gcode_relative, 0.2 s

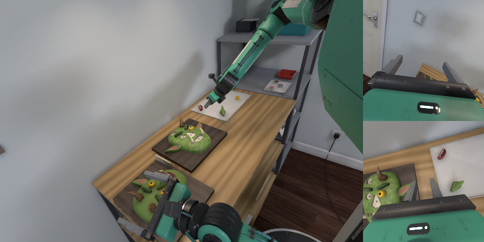R 439 -596 133, 51 -33 -80, -55 -83 0, 35. L 576 92 285, 95 -30 -7, -27 -93 23, 110. Base. Camera 374 339 688, 20 -80 -57, -98 -16 -13

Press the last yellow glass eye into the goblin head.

T1 G91 G1 X-29.6 Y-45.3 Z-2.4 A0.1 B0.0 C-5.7 S35.1
